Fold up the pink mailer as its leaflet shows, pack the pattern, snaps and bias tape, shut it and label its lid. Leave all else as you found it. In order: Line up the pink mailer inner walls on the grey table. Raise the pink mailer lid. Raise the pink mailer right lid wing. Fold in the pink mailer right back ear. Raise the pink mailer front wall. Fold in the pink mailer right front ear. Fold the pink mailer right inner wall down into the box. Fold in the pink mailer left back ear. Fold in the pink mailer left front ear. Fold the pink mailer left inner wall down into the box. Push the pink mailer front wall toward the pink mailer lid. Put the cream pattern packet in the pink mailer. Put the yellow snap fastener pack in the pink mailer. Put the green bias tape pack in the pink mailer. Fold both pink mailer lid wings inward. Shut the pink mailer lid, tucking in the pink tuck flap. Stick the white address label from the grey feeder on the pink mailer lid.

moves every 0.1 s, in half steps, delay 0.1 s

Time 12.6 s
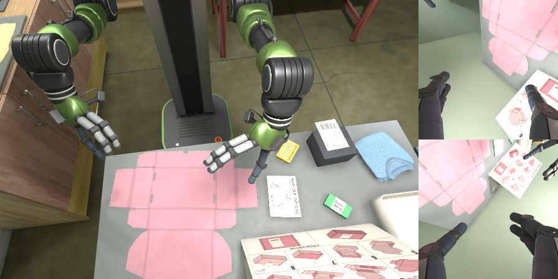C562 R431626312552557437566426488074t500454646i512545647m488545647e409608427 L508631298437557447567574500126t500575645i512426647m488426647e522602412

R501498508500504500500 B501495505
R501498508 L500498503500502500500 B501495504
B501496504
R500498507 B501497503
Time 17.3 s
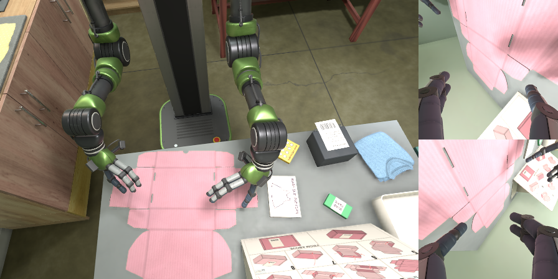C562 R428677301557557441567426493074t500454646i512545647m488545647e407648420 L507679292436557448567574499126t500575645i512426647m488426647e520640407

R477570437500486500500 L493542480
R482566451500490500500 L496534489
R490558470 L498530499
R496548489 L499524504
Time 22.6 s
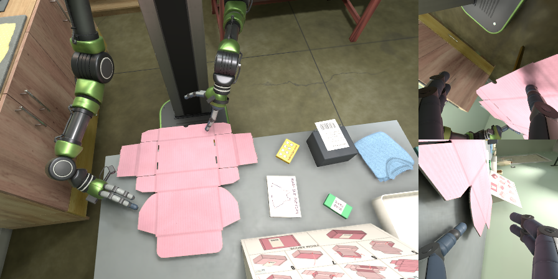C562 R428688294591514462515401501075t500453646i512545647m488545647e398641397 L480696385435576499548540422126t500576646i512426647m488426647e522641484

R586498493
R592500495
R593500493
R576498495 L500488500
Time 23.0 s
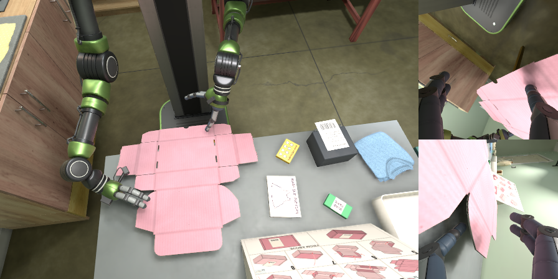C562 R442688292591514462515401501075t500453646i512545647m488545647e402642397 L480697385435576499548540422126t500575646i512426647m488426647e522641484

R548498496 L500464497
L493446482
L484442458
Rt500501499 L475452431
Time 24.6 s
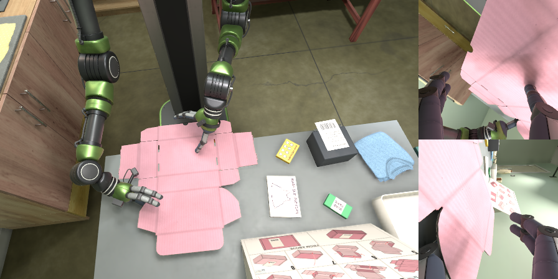C562 R450688293595513471516402508077t500451646i512545647m488545647e404640394 L471693359434575500548542423126t500574646i512426647m488426647e518648457

R500454523480458510500
R500442530479458511500t500504500 Lt500503498
R499438537477460513500t500504500 Lt500504498
R498436552475464513500
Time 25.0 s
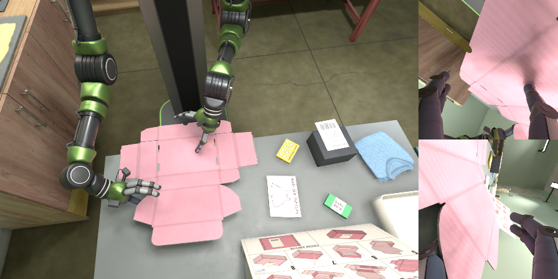C562 R449681297598516492517404524076t500452645i512545647m488545647e403638390 L471693359434576499548541422126t500573646i512426647m488426647e518648457

R501434568469470514500t500504500 Lt500505498
R500436586466476515500t500504500
R500444598463480515500t500504500 L500526513t500506498
R500456608461482515500
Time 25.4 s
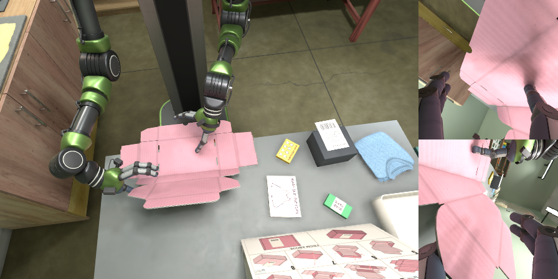C562 R449671308597523504519411542075t500453645i512545647m488545647e404642397 L471693359435576499548541422126t500573646i512426647m488426647e518649458

R501470614459486517500
R500486616459490517500 Lt500506497
R501502614459496517500
R500514593464500518500
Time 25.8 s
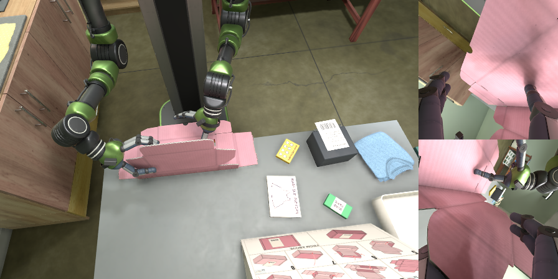C562 R448667326594533505523425562074t500454645i512545647m488545647e405648416 L471693360434575499548541422126t500574646i512426647m488426647e518648458

R499518554477508517500 Lt500506497
R496516502493516520500
R494512452509524517500
R485518421518526516500
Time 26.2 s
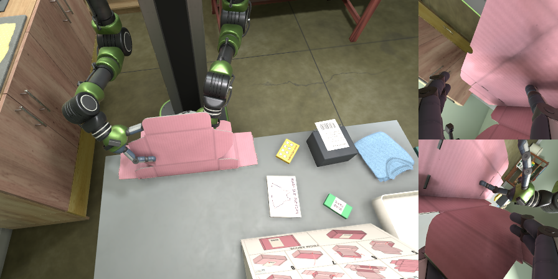C562 R448669334590543495534437570072t500456645i512545647m488545647e406649433 L471693360434575499547541422126t500575645i512426647m488426647e518649457

R474530405517522511500t500500501
R466544406512514507500t500499501
R457556412 Lt500506498
R461550430t500499500
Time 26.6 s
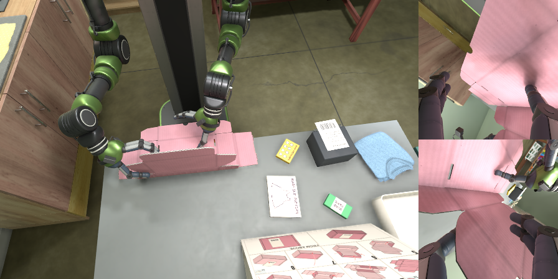C562 R443674320587549490545433560073t500455646i512545647m488545647e406649423 L471693360434575499547541422126t500574645i512426647m488426647e518649458

R474534455t500499500
Rt500499499
R498504493499502502500
Lt500507497
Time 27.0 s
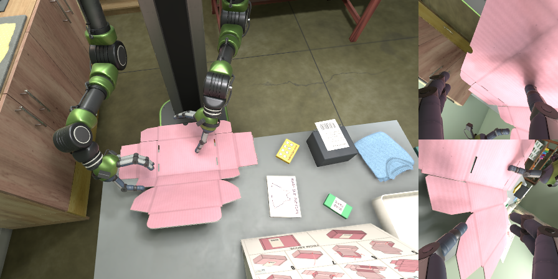C562 R439680312587549489545433559074t500454646i512545647m488545647e405647414 L471693360434575499548541422126t500575646i512426647m488426647e518648458

hold
R501504498
R494518491
R487534480
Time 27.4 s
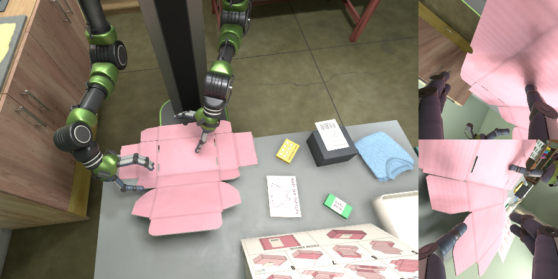C562 R439680312586549489546434559074t500454645i512545647m488545647e405647415 L471693360434575499547541422126t500575646i512426647m488426647e518649458

R481546473502498501500
R479552474
R488554506
R498550542 Lt500507496
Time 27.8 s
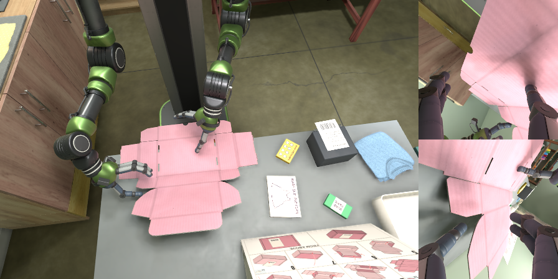C562 R436687309586549490545433559074t500454645i512545647m488545647e404646411 L471693360434575499548541422126t500575646i512426647m488426647e518649458

R506522568 Lt500507496
R511488574
R520460566
R532448554
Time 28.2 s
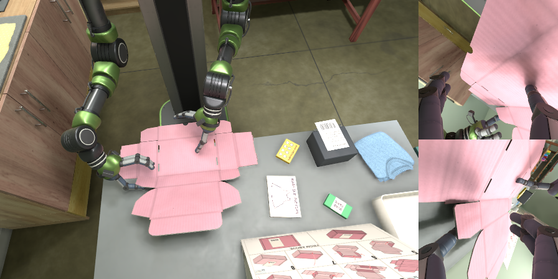C562 R436690318586550489546434559075t500453645i512545647m488545647e405648419 L471693360434575499547541422126t500575645i512426647m488426647e518649458

R549450545
R565460534
R574476521
R576490510504498498500
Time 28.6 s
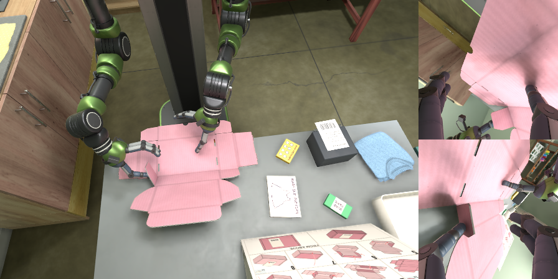C562 R444682326586550489546434559076t500452645i512545647m488545647e406649427 L471693360434575499547541422126t500575645i512426647m488426647e518649458

R549490505516500495500t500502501
R516484505530502490500
R490476507541504489500t500502501
R478472509547506488500t500502500
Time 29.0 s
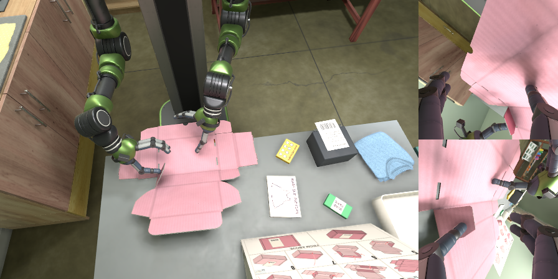C562 R451680327587548493544427552075t500453646i512545647m488545647e406649426 L471693360434575499547541422126t500575645i512426647m488426647e518649458

R474470508547504488500
R474470508547504488500
R473470509547504488500
R476472512547508488500
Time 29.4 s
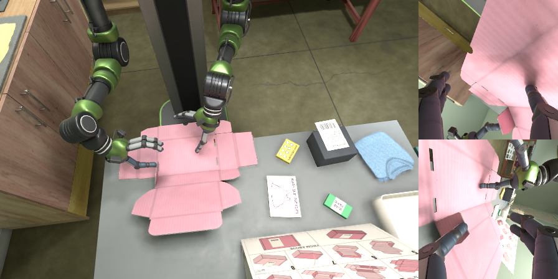C562 R447675329590543503540413530073t500455646i512545647m488545647e406648419 L471693360434575499547541422126t500575645i512426647m488426647e518649458

R479478517546512490500t500499500
R483484522543518490500
R488494529537526488500
R493502535531532489500
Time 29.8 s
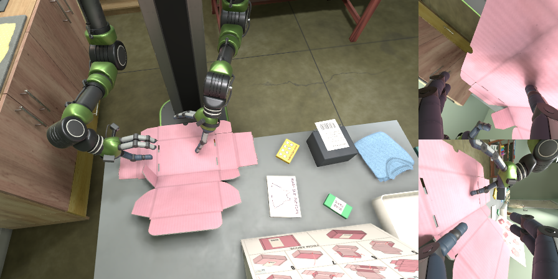C562 R443671332593536505536407505074t500454646i512545647m488545647e405647415 L471693360434575499547541422126t500575645i512426647m488426647e518649458

R500510540527538491500 Lt500507498
R503514542523540493500
R506516545522542494500
R504518544520544493500
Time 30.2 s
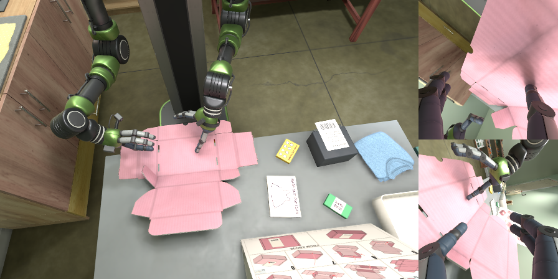C562 R442672338595531491529406484074t500454646i512545647m488545647e405649424 L471693360434575499547541422126t500575647i512426647m488426647e518649458

R506518542520544493500 Lt500507496
R506518542520544493500 Lt500508495
R507518543520544493500 Lt500507495
R507518543520544493500
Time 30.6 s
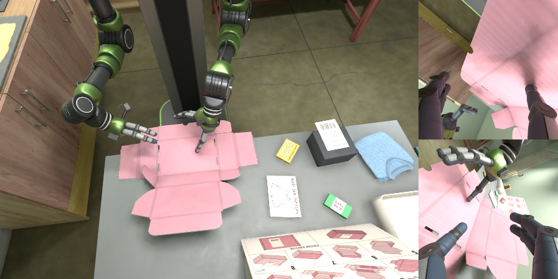C562 R443675345591530471520408467074t500454646i512545647m488545647e407649438 L471693360434575499547541422126t500575646i512426647m488426647e518649458

R507518543520544493500
R507518543520544493500
R508518546520544493500
R508522552520542493500
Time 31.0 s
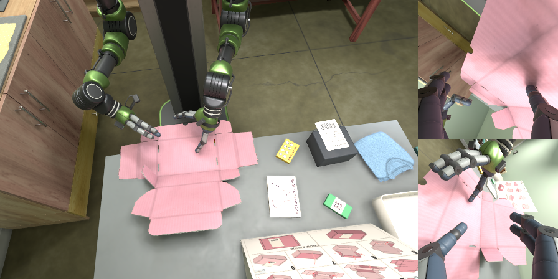C562 R444678352583531453506412453074t500454646i512545647m488545647e408647453 L471693360434575500547541422126t500575645i512426647m488426647e518649457

R512532570518538493500
R517544586515532494500 L504526508516498505500t500506498
R521554604511522496500
R521566607
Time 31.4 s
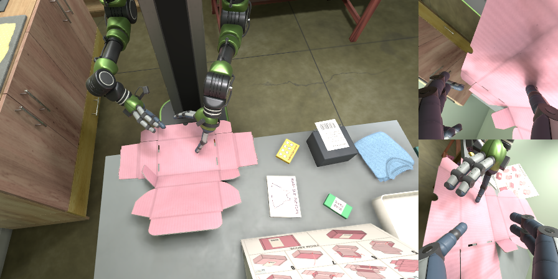C562 R445683363572533440492417445074t500454646i512545647m488545647e408642470 L471693360434575500547541422126t500575645i512426647m488426647e518649457

R518584582
R514600544
R512584494
R512554458
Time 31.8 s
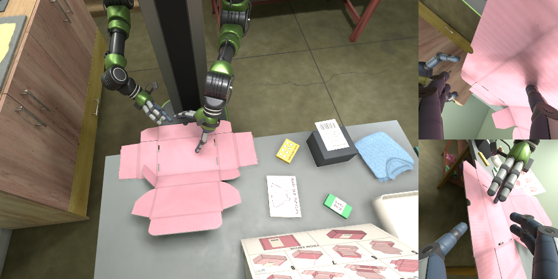C562 R448696376571533438489418444074t500454646i512545647m488545647e405636482 L471693360434575499547541422126t500576645i512426647m488426647e518649457

R510514444
R506486449
R505462466 Lt500506498
R505446481
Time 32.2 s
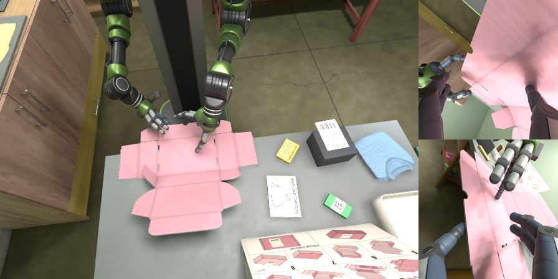C562 R449699369571534438489418444074t500454646i512545647m488545647e404639475 L471693360434575499547541422126t500575645i512426647m488426647e518649458

R507438485
R507436478
R510440464 Lt500506496
R511446453t500505500
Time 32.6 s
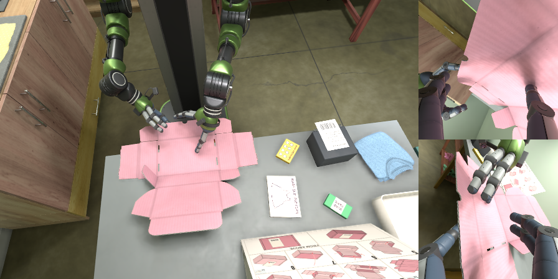C562 R450690366571534438490418444079t500449646i512545647m488545647e404640475 L471693360434575499547541422126t500575646i512426647m488426647e518649458

R512456441t500507500
R512470431t500508500 Lt500505497
R514484425t500509500
R513498427t500509500
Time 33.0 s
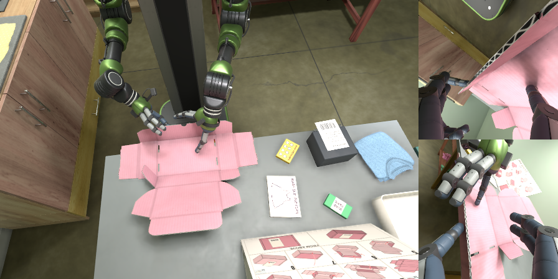C562 R451683358571534438490418443078t500450645i512545647m488545647e403642469 L471693360434575499547541422126t500576645i512426647m488426647e518649457

R511504443t500508500
Rt500508500
hold
Lt500505498
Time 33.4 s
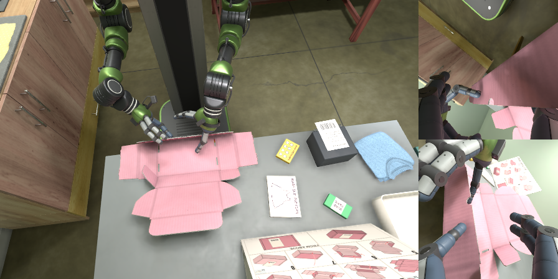C562 R452683351571534438490419443075t500454645i512545647m488545647e404645460 L471693360434575499547541422126t500575645i512426647m488426647e518649457

hold
Rt500505501 Lt500504499
Rt500504501 Li500504500m500504500
Li500517504m500517504
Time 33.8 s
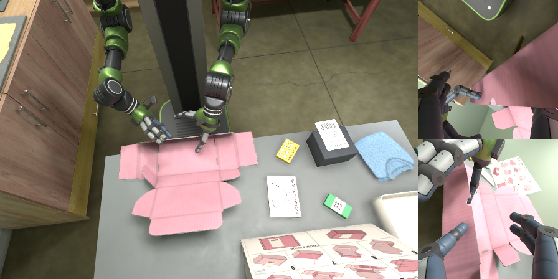C562 R452683350571534438490418443073t500456645i512545647m488545647e404645460 L471693360434575499547541422126t500575645i512426647m488426647e518649457

Rt500503501 Li500524506m500524506
Rt500502500 Li500524505m500524505
Li500524502m500522502
Rt500501500 Li500524500m500515500
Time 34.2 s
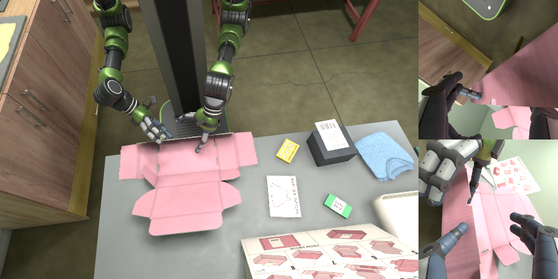C562 R452683350571534438490418443073t500456646i512545647m488545647e404645460 L471693360434575499547541422108t500575646i512450652m488450652e518649457

Li500524499m500511499
Rt500501500 Li500524497m500509498
Rt500501500 Li500523495m500508498
Rt500499500 Li500518495m500507497
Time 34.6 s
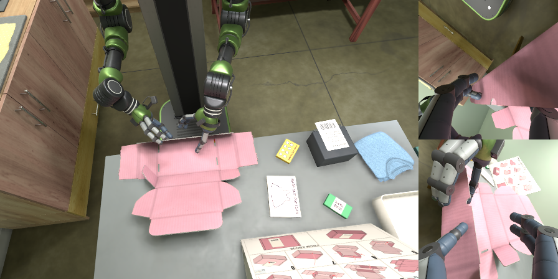C562 R452683350571534438490418443073t500455646i512545647m488545647e404645460 L471693360434575499547541422087t500575646i512478651m488464651e518649457

Lm500507497
Lm500506497
hold
Rt500499500
R500504500498500503500
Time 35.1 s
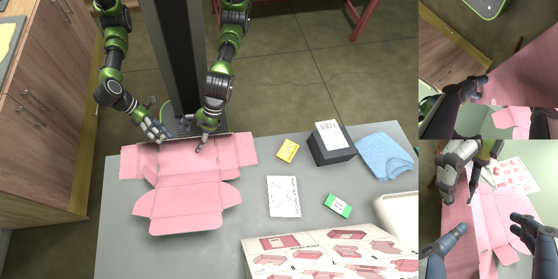C562 R452683350571534438490418443074t500455646i512545647m488545647e404645460 L471693360434575499547541422076t500575646i512492646m488473647e518649457

R497500520493498510500
R490498543485496519500t500499500
R481498551478492529500
R472502547473492535500t500499500
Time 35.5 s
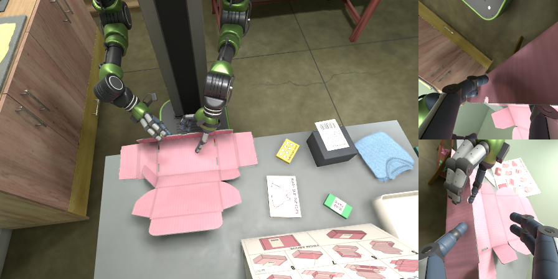C562 R451682354570535438495415447075t500454645i512545647m488545647e403644463 L471693360434575499547541422075t500575646i512492646m488474647e518649458

R466504532472490537500
R459506521472490539500
R452504511472490539500
R445504506472490539500 Li500502500
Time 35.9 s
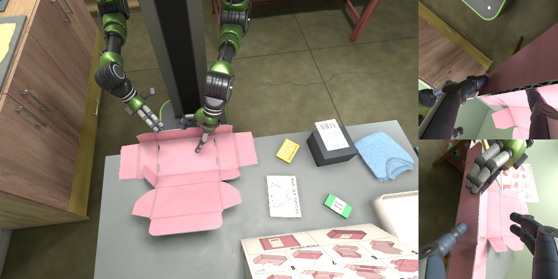C562 R445683360566539436516409461075t500453645i512545647m488545647e401641473 L471693360434575499547541422076t500575646i512491647m488474647e518649458

R439504501474490538500
R437504497476490535500 Li500503500m500501500
R449504474484480521500 Li500504500
R469502451496470505500
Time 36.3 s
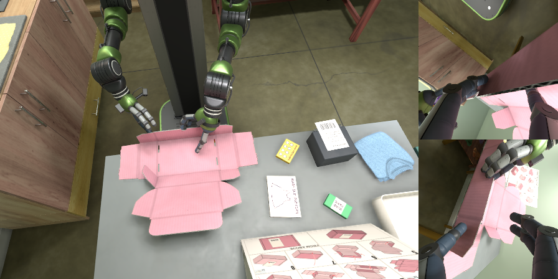C562 R435683360561543433536410476075t500453645i512545647m488545647e403638478 L471693360434575499547541422076t500575646i512492647m488474647e518649458

R490502437505460494500
R509498436510456490500
R521498443511454488500
R532496451511454488500
